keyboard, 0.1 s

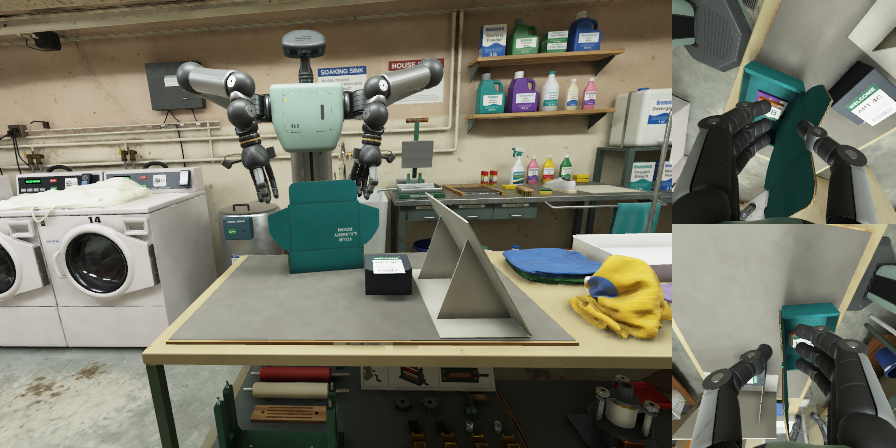R -206 146 963, 20 98 3, -12 -1 99, 26, tips 0 -23 145, 23 21 146, 0 21 146, -23 21 147. L 80 160 1041, -18 98 -3, 40 4 -92, 29, tips 0 24 145, 23 -23 146, 0 -23 147, -23 -23 146. Base. Camera 1222, -1 24 97, 100 4 0

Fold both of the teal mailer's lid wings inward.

R> d2 f4 s2 x1 L> d11 r1 s18 k1 e6 j1 x5 thumb 0 -4 -1 index 0 2 0 middle 0 2 0 ring 0 2 0
